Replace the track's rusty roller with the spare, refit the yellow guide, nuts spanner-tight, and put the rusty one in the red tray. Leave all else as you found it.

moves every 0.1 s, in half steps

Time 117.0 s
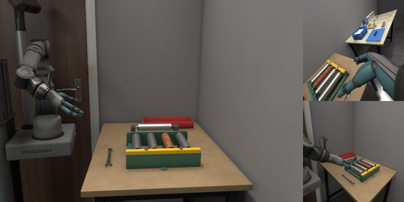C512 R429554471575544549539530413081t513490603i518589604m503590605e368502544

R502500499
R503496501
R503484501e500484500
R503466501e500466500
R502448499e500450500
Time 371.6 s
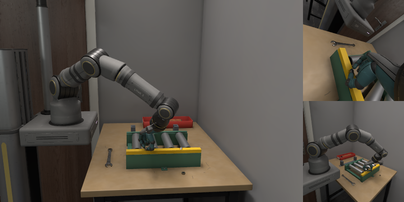C512 R493599475500600500439500579007t514525590i515553592m506536562e447514474

R500500500500504500500i500495500
R500500500500504500500t500501500i501495500
R500498500500504500500t500502500i500495500
R500498500500504500500t500503500i500495500
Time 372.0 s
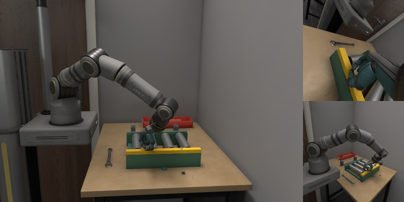C512 R493599475500600500441500581003t514526590i515548592m506536562e446514474

R500500500500504500500t500499500i500499499
R500500500500508500500t501506497i502493495m500500499
R502500498500526500500t502513493i503488491m500500498
R502500498500550500500t502517490i503484488m500500497
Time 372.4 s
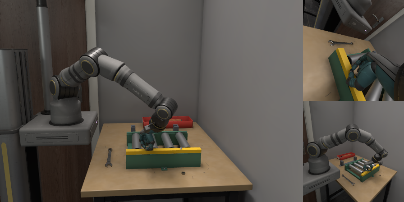C512 R493599475500600500447500585003t515527590i515548592m506536560e446513474

R502500498500584500500i503484489
R502500498500612500500t502518490i504482488m500500497
R502500498500632500500
R501500496500642500500m500500497
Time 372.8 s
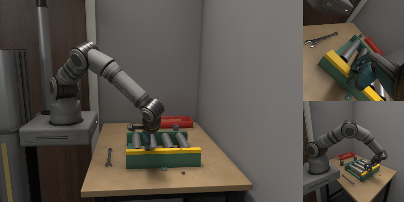C512 R494599474500600500504500600002t514527590i516548592m506536557e438507471

R501500496500646500500
R501500496500646500500
R501500496502646500500m500500498
R501500496502636500500t503514493i503486491
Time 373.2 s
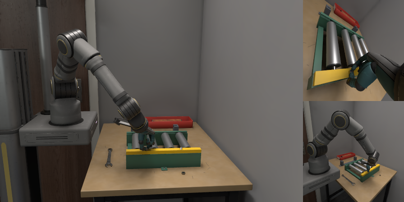C512 R494598474501600500574499567003t513527591i516548593m506536555e427497473

R498502498500598500500t501505498i501495497m500500499
R498502498t501500500i500501500m500500501
R498502498500520502500t501499500i500502500
Rt501498500i500502500
